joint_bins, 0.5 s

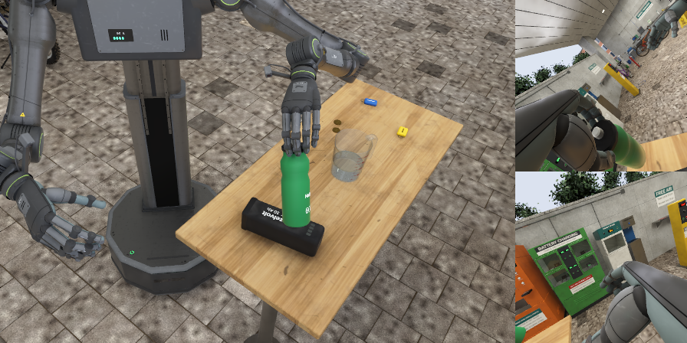R joints 37 13 93 58 -65 32, 750 -70 295, 1 87 -48, 98 8 15, 98, tips 18 -2 148, 25 113 149, 5 114 149, -15 114 145, -33 115 126. L joints 14 62 137 41 -67 25, 582 385 332, 49 4 -87, -82 36 -45, 53, tips 18 -22 148, 26 -94 149, 5 -92 149, -15 -85 145, -33 -87 130. Torso joints 887. Camera 1357 141 1042, -69 14 -71, 14 99 6

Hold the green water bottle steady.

128 128 128 128 128 128 218 128 128 128 128 128 128 128 128 128 128 128 128 128 128 128 152 46 112 80 87 117 85 128 128 128 128 128 128 128 128 128 128 128 128 128 128 128 128
